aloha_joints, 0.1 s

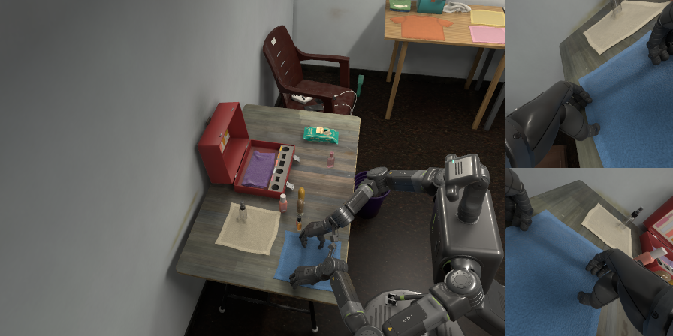R joints 57 30 -67 104 25 -79 68, 526 -76 744, 0 9 -100, 100 -2 0, 47, tips 15 16 124, 21 78 125, 4 78 125, -12 78 122, -28 80 109. L joints 71 37 -85 104 33 -68 76, 534 101 744, 1 -9 -100, -100 2 -1, 47, tips 15 -16 124, 21 -78 126, 4 -78 125, -12 -78 122, -28 -80 110. Torso joints 213. Base. Camera 484 971 2257, 19 -68 -71, -97 -23 -4
[1.245, 0.646, -1.478, 1.814, 0.577, -1.182, 1.330, 0.48, 0.015, -0.016, 0.124, 0.021, -0.078, 0.126, 0.004, -0.078, 0.125, -0.012, -0.078, 0.122, -0.028, -0.080, 0.110, 0.997, 0.520, -1.167, 1.812, 0.435, -1.376, 1.194, 0.49, 0.015, 0.016, 0.124, 0.021, 0.078, 0.125, 0.004, 0.078, 0.125, -0.012, 0.078, 0.122, -0.028, 0.080, 0.109, 0.213, 0.000, 0.000, 0.000]

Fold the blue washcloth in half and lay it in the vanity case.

[1.244, 0.645, -1.478, 1.812, 0.577, -1.181, 1.329, 0.41, 0.015, -0.022, 0.124, 0.021, -0.073, 0.126, 0.004, -0.074, 0.125, -0.012, -0.073, 0.122, -0.028, -0.076, 0.110, 0.996, 0.520, -1.168, 1.810, 0.436, -1.375, 1.193, 0.42, 0.015, 0.021, 0.124, 0.021, 0.073, 0.125, 0.004, 0.073, 0.125, -0.012, 0.073, 0.122, -0.028, 0.074, 0.109, 0.213, 0.000, 0.000, 0.000]
